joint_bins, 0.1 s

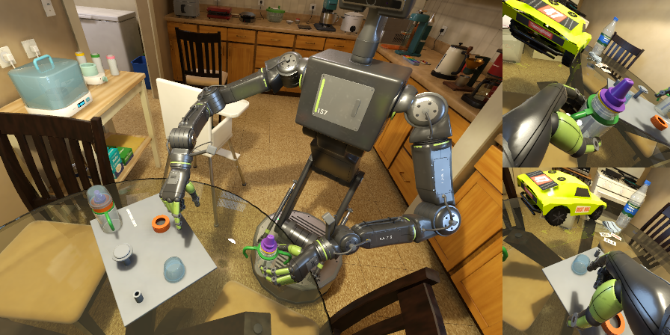R joints 49 49 -53 89 70 -48 17, 570 -208 119, -1 31 -95, 95 29 9, 59, tips 15 -3 124, 15 97 126, 6 44 74, -10 40 66, -22 39 60. L joints 18 34 -48 98 8 -17 103, 504 45 59, 24 -87 -42, -97 -26 -1, 53, tips 16 -13 124, 21 -81 126, 4 -81 125, -12 -78 122, -28 -76 109. Torso joints 424. Base. Camera 855 182 693, -65 -42 -64, -60 80 8

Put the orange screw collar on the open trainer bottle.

132 128 126 118 132 124 106 155 128 128 128 128 128 128 128 128 128 128 128 128 128 128 128 128 128 128 128 128 128 128 101 128 128 128 128 128 128 128 128 128 128 128 128 128 128 128 128 128 128 128
